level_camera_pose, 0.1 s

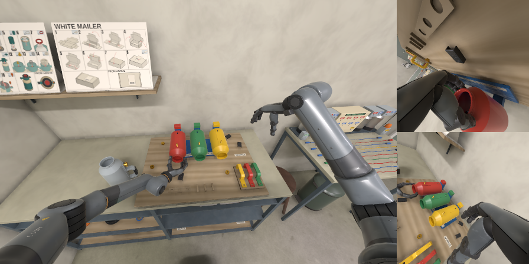R 295 386 480, -1 100 0, -49 0 87, 88, tips 17 -6 124, 28 99 125, 6 99 125, -17 99 122. L -134 689 520, -5 -8 100, -83 -55 -8, 63, tips 17 -7 124, 27 -84 125, 6 -88 125, -16 -80 121. Base. Head -5 41. Camera 794, 0 66 75, 100 0 0
R574596370499600500451500587088t500500500i500500500m500500500r500500500 L466672380495492600417445492063t500500500i500500500m500500500r500500500 B500500500 E500500

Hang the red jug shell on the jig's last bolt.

L466672380495492600416446491065t500499500i500498500m500498500r500497500
